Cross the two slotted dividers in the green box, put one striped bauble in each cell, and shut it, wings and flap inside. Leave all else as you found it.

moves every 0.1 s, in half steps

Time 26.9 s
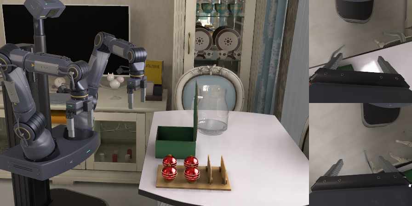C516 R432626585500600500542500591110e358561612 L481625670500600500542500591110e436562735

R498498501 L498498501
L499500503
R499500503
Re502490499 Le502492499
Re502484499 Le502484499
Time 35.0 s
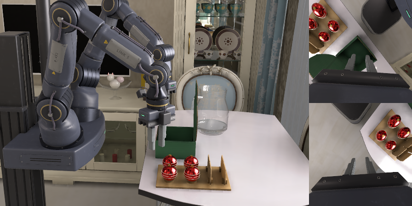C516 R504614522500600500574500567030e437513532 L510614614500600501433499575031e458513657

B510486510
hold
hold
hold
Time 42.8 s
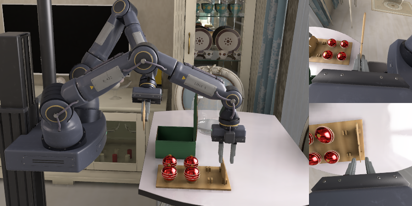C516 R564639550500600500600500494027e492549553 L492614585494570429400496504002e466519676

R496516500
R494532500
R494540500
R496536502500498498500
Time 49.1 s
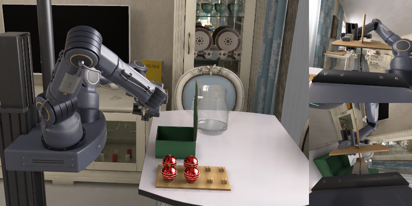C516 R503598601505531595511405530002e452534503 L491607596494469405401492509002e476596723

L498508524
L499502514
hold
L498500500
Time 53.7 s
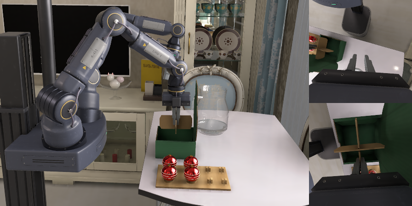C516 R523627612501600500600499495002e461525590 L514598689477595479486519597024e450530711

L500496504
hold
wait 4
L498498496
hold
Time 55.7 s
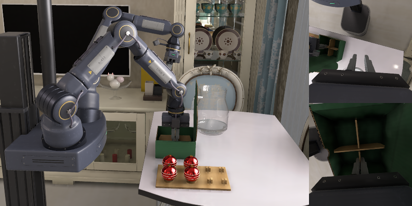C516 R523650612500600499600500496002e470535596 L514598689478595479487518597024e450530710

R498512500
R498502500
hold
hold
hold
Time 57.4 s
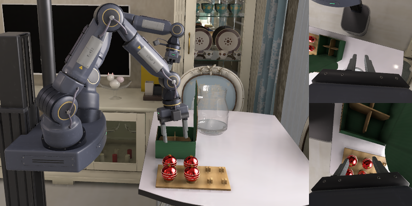C516 R522634583513599497593489535072e461519574 L514598689478595479487519597024e450530711

R513508401495464490500
R521512397495466490500
R529514400495470492500
R533514408497472492500
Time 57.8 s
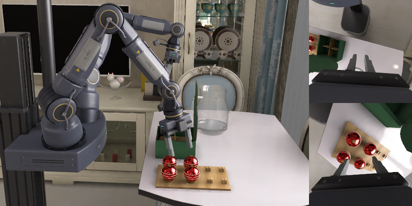C516 R527636562521598497580484558072e464519558 L514598689478595479487518597024e450530711

R527512432498480494500
R515508455498488496500
R505502480
hold
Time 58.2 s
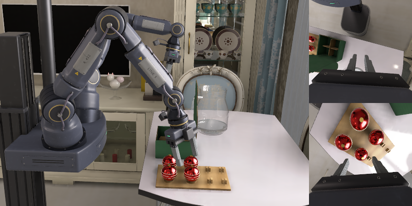C516 R531638551525597499572482567072e467521550 L514598689478595479487518597024e450530711

hold
hold
R512526497
R523550494498498498500
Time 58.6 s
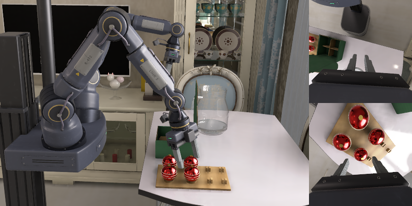C516 R533642551525597499572482567072e469522550 L514598689478595479487518597024e450530711

R521556493
R514548495
R508536497
R506526498
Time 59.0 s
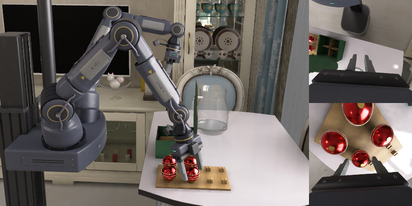C516 R536652550525597498572482567072e477529551 L514598689478595479487518597024e450530711

R502512500
R498504500
hold
R498498498500500500479
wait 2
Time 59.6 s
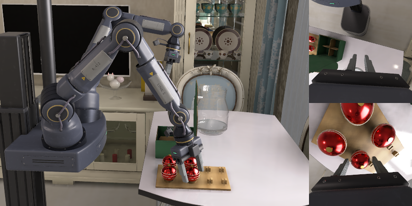C516 R536653550525597498572482567072e478531551 L514598689478595479487518597024e450530711

R498500500
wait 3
R498498500500500500495
hold
hold
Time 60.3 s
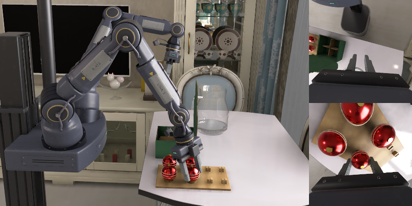C516 R536653550525597498572483567054e478531551 L514598689478595479487518597024e450530711

hold
R494484498
R492466499
R490440499
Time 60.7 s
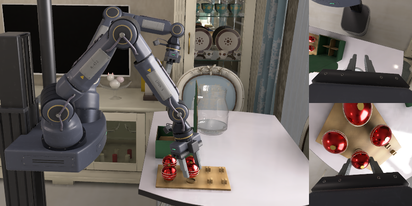C516 R535648550526597498572482567054e476528551 L514598689478595479487518597024e450530711

R490420501
R487408509
R482410521
R474436550
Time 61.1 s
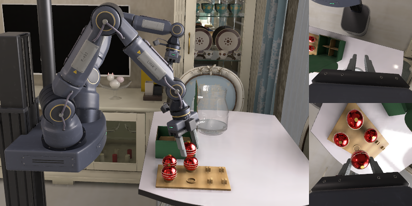C516 R532629554526597498572482567054e463518551 L514598689478595479487518597024e450530711

R468466578e470480532
R467488594e483488545
R471498598502500500500e490494555
R479502603e496502562
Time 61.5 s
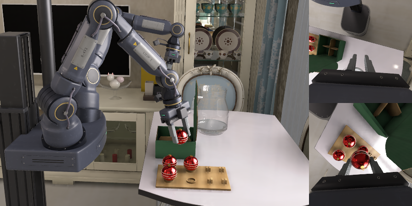C516 R526627574525597498572482567054e458515560 L514598689478595479487518597024e450530711

R487504603
R499504600
R507504599
R513506599
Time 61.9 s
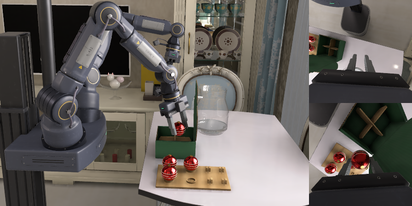C516 R527628597525597498572482567054e458517575 L514598689478595479487518597024e450530711

R513506599
R513506601
R513504601
R515504597
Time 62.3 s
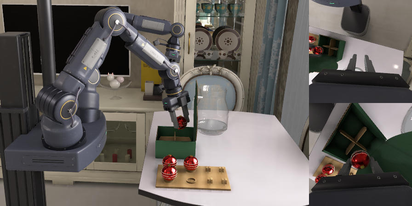C516 R530630619525597498572483567054e461524589 L514598689478595479487518597024e450530711

R512504585
R507502565502500500500
R505500536
R503500516
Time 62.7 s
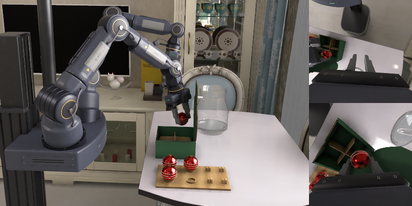C516 R532631632525597499572482567054e462530597 L514598689478595479487518597024e450530711

hold
hold
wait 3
R498498496
hold
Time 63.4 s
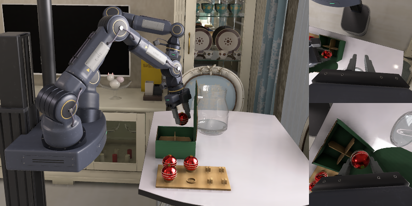C516 R532631632525597499572482567054e462530597 L514598689478595479487518597024e450530711

hold
hold
R508512499
R516526497498502500500
R512540497
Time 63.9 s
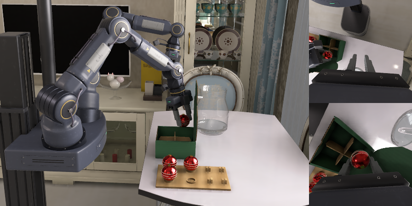C516 R534634632525597498573483567054e464533599 L514598689478595479487518597024e450530711

R502548498
R498550500
R498546500
R498538498
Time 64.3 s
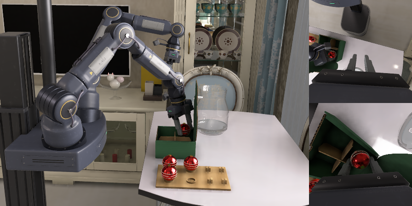C516 R535644632525597498573483566054e468538602 L514598689478595479487518597024e450530711

R498530496
R498524498
R498522498502500500510
R498512498500500500503
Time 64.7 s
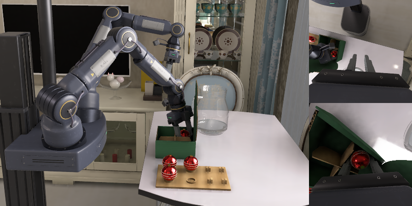C516 R535650631525597498573483566054e470541603 L514598689478595479487518597024e450530710

R500502498
hold
hold
hold
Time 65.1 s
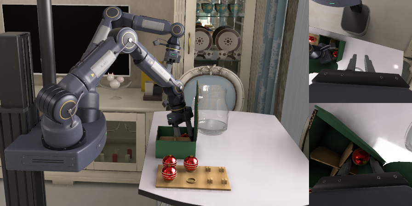C516 R535651631525597498573483566057e470542604 L514598689478595479487518597024e450530711

L498498498
hold
hold
R494482500
R488464499
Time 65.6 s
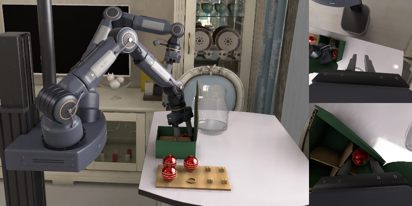C516 R535650631525597498573483566057e469541603 L514598689478595479487518597024e450530711

R484448499
R480442497500500500515
R471438480502500502500
R461442457502500504500
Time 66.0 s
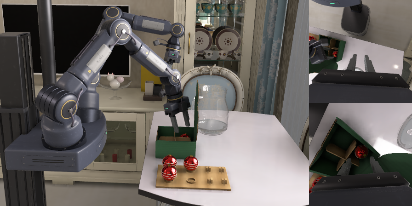C516 R530638630524597498573483566057e463532599 L514598689478595479487519597024e450530711

R465464425500500506500
R473486402499500508500
R478498388501500510500
R478500388501500510500
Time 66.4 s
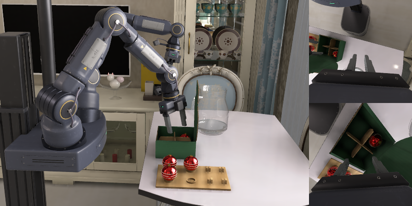C516 R524633611519598499573486566072e461523585 L514598689478595479487519597024e450530711

R476500388499500510500
R476500390499500510500
R478500390499500510500
R480502390499500510500
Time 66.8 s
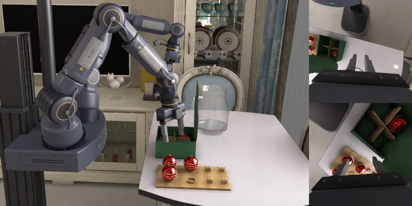C516 R520634587512599499574492567072e462518569 L514598689478595479487519597024e450530711

R480506388501500510500
R482510392501500510500
R486514393499500510500
R489516399499500510500
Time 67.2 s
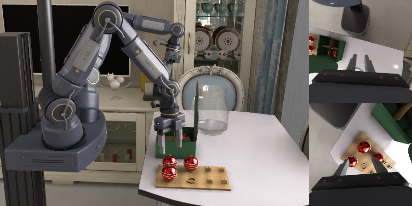C516 R516636563504600500574497567072e463518555 L514598689478595479487519597024e450530711

R491512425499500508500
R495506454500500506500
R498502478
hold
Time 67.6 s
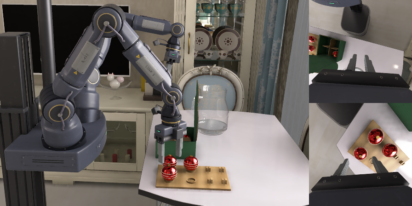C516 R515638552500600500574500567072e465519549 L514598689478595479487518597024e450530711

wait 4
R498500500
hold
hold
hold
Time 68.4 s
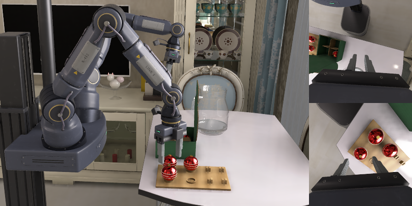C516 R515638552500600500574500567072e465519549 L514598689478595479487518597024e450530711

R496514502
R494530504
R496542504
R498546502502500498500
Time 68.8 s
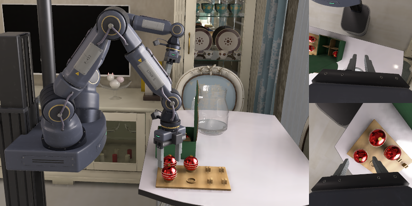C516 R515644553499600500574501567072e469522550 L514598689478595479487518597024e450530711

R498538498
R498528498
R498514500
hold
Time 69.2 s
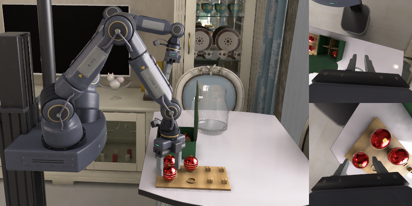C516 R514651553500600501574500567072e473525550 L514598689478595479487518597024e450530711

hold
R500498498500500500479
hold
hold
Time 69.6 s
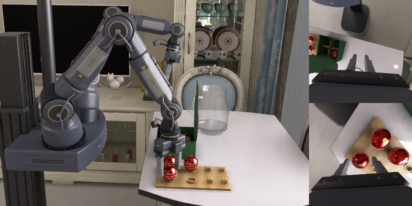C516 R515651553500600501574500567064e473525550 L514598689478595479487518597024e450530711

hold
hold
hold
hold
R498500500500500500496
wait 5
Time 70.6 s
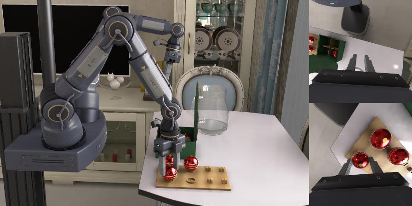C516 R515651553500600500574500567054e473525550 L514598689478595479487518597024e450530711

R498484500
R498464500
R498442498
R498426500
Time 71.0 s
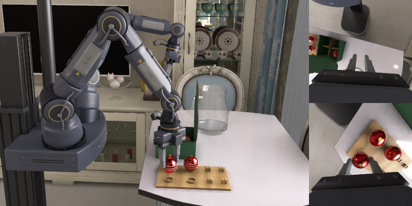C516 R515641553500600501574500567054e468522550 L514598689478595479487518597024e450530711

R497416514
R498418534
R498450562
R496480586
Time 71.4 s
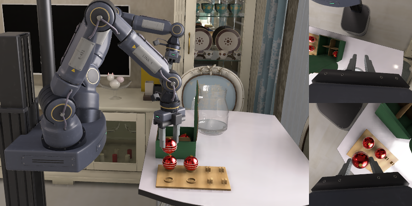C516 R514628563500600500574500567054e458515551 L514598689478595479487518597024e450530711

R495498598
R495504600
R495506598
R495506598
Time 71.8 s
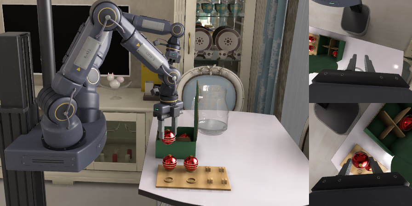C516 R514629585500600500574500567054e460516563 L514598689478595479487518597024e450530711

R497506600
R497506596e512516551
R496506590e511518549
R494504582e507518547
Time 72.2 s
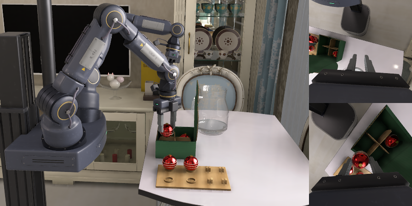C516 R513630603500600500574500567054e462519575 L514598689478595479487518597024e450530711

R496502560
R498500534
R499500514500500500500
hold
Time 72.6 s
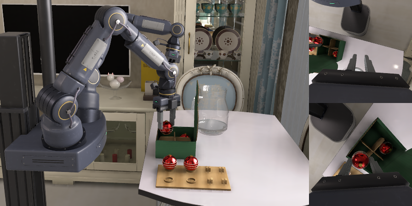C516 R513631613500600500575500567054e462521580 L514598689478595479487518597024e450530711

hold
R498498498
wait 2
R496514500
R496530502500502498500
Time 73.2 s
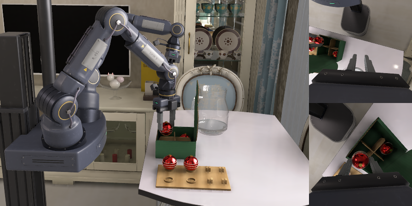C516 R513633613500600500575500567054e463522581 L514598689478595479487518597024e450530711

R498542500
R498548498
R498550498
R498546500
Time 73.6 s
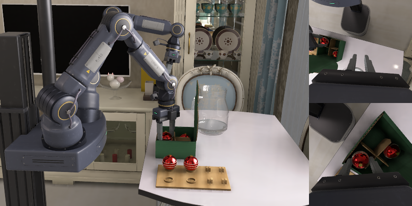C516 R513643613500600500575500566054e467526585 L514598689478595479487518597024e450530711

R500536502
R502530502
R502526500
R500524498502500500510
